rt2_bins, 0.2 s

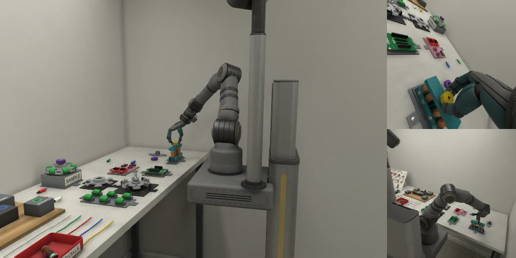R 362 -292 98, 0 0 -100, 96 27 0, 19, tips 10 22 104, 19 54 105, 5 54 105. Base. Camera -117 1267 436, 24 -96 -16, -97 -24 0

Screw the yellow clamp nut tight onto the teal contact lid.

0 128 128 127 127 128 56 242 128 128 128 128 128 128 128 128 128 128 128 128
